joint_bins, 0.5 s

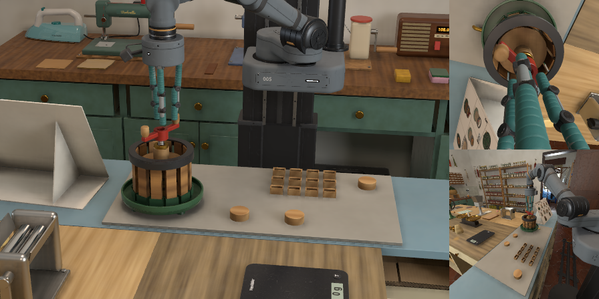R joints -29 72 48 49 -30 99 136, 544 -252 240, 1 0 -100, 50 86 1, 34. Torso joints 850. Camera 2239 97 894, -91 -11 -40, -12 99 1

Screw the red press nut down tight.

91 175 118 157 140 103 128 68 128
